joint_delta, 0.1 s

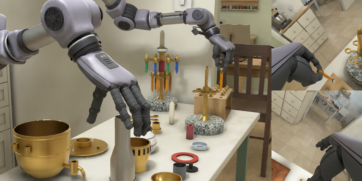R joints 25 25 86 26 -74 -2, 600 -440 270, 0 0 -100, 100 0 0, 96, tips 15 -12 123, 26 105 124, 5 106 125, -16 106 122, -40 102 103. L joints 11 46 83 56 -61 -19, 517 543 222, 0 1 -100, -98 21 0, 0, tips 14 -36 124, 21 -57 125, 5 -44 68, -11 -40 60, -27 -38 55. Torso joints 706. Base. Camera 989 -1107 506, -45 86 -22, 88 47 1

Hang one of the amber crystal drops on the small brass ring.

R500500500500500500500 L466548582567473490500t504486496i499513494m500500497r500500498l500499499
